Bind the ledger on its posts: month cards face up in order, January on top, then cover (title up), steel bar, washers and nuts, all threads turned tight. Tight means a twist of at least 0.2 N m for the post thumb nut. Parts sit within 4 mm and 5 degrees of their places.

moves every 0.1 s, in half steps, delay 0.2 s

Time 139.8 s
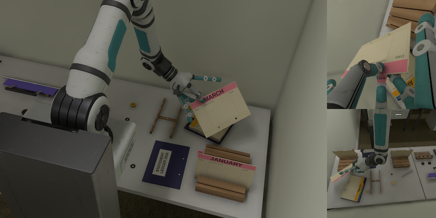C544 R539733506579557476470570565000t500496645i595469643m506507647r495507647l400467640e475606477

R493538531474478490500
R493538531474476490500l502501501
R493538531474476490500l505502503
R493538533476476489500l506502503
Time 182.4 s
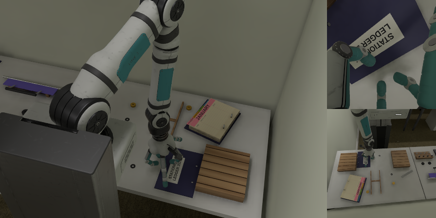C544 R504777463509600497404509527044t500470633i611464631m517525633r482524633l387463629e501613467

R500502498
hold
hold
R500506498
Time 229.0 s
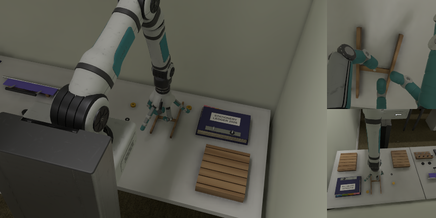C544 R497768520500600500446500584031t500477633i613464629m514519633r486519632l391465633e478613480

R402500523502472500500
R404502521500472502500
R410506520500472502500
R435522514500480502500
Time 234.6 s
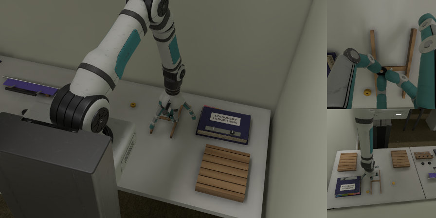C544 R517767515499600500475500597014t500485632i595469643m509512632r491512632l407470643e493615473

R605490474500538498500
R603488474500538498500
R599490475500536500500
R584504479500530500500
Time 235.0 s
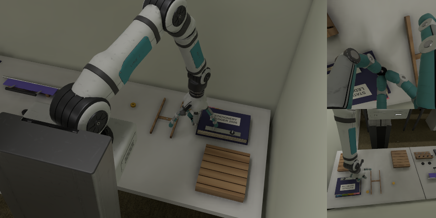C544 R541765510499600500504500600014t500485632i595469643m509512632r491512632l407470643e505618466

R562516484500522498500
R531518491500512498500
R508514497
R498508498
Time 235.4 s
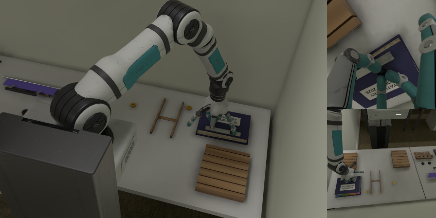C544 R557767506499600500525500597014t500485632i594469643m509512632r491512632l407470643e511624463

hold
Rm497499499
hold
hold
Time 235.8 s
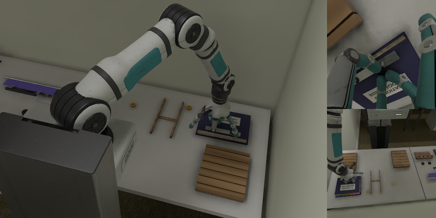C544 R557769506500600500525500597014t500485632i594469643m509512632r491512632l407470643e512625463

hold
R498498500
R496498501
hold
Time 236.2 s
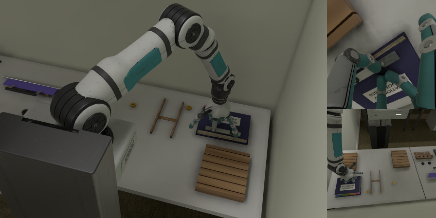C544 R557769506500600500525500597014t500485632i594469643m508512632r491512632l407470643e512625463

hold
hold
R500504498
R500510498
R500512498
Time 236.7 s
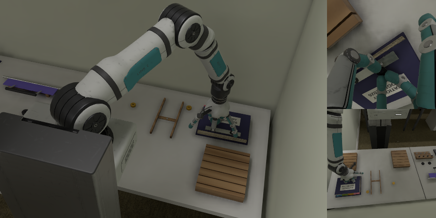C544 R557769506500600500525500597014t500485632i594469643m508512632r491512632l407470643e511626463

R500510498m499498498
R498508498
R498504498
hold
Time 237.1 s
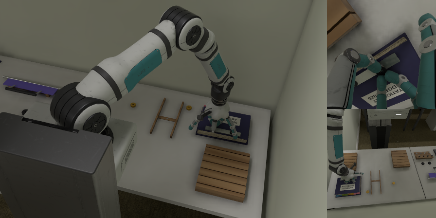C544 R557772506500600500525500597014t500485632i594469643m508512632r491512632l407470643e512628464

hold
R498504498
R498508498
R500508498
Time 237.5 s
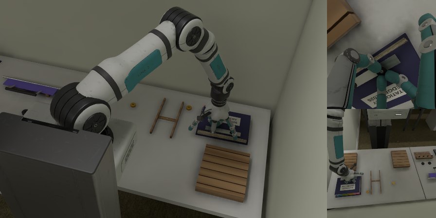C544 R557772506500600500525500597014t500485632i594469643m508512632r492512632l407470643e512628464

R500506498t500501499
Rm500499500r501500500
Rt500499500m500501500r500501500
Rr499501500
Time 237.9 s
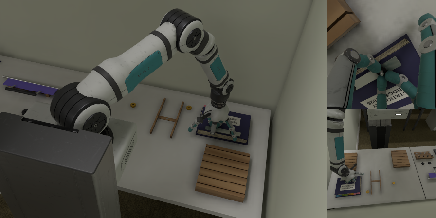C544 R557774506500600500525500597014t500485632i594469643m508512632r492512632l407470643e512630464

Rt500498500m501501500r499501500
Rt500498500m501501500r499501500
Rt500496500i504499497m503503500r498503500l495499497
Rt500495500i511496493m504505500r496504500l489497493
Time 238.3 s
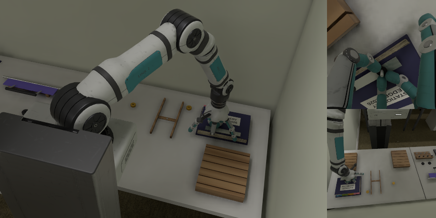C544 R557774506500600500525500597016t500484632i594469643m509513632r491513632l407470643e512630464

Ri513496491l485495490
Rt500497501i512496491l487495491
R500496498l491497493
R500488498i507498493l495498496
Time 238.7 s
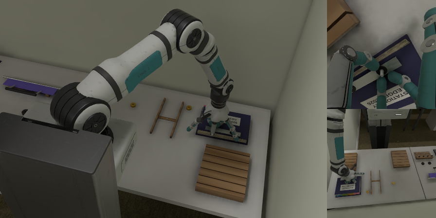C544 R557774506500600500525500597026t500479632i606466636m512517632r488517632l395466636e512630464

R498478500500502500500t500498500m501501500r499502500l497499497
R495462505500510500500t500496500i505498495m502503500r498504500
R491454509500522500500
R485468521500544500500
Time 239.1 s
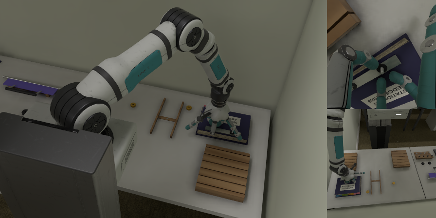C544 R557771506500600500527500596029t500477633i608465633m513518632r487518632l388464630e511626464

R479490532498562500500
R475500538498570500500i502499498
R477502538500572500500
R477502536502572500500i505499496
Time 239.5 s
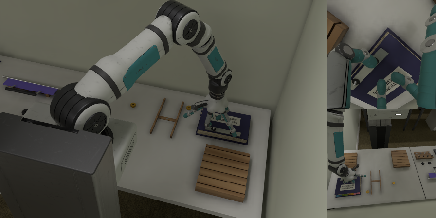C544 R554766512500600500560500580036t500474633i608465633m515521632r485521632l387463629e508625466

R477502536502572500500
R475502538500570500500i504499496
R477502538500570500500i503499497
R475502536500572500500i503499497
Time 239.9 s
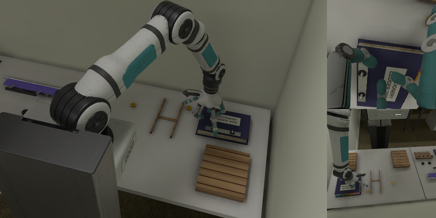C544 R549767520500600500593500537036t500474633i610464631m515521632r485521632l387463629e505627470

R477502536500572500500
R477500536502572500500
R477500536502572500500
R475502536500572500500
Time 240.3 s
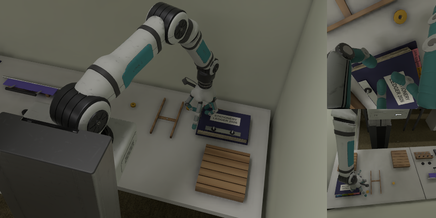C544 R544768529500600499599500484036t500474633i611464631m515521632r485521632l387463629e501630474

R477502538500572500500
R477500538502570500500
R477502536500570500500
R477502536500572500500
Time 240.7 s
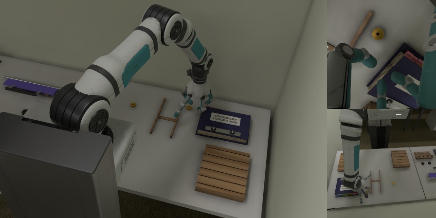C544 R539768538500600500575500434036t500474633i611464631m515521632r485521632l387463629e498634478

R479504536502568500500
R484522525502552500500
R488538516500534500500
R495538505500518500500
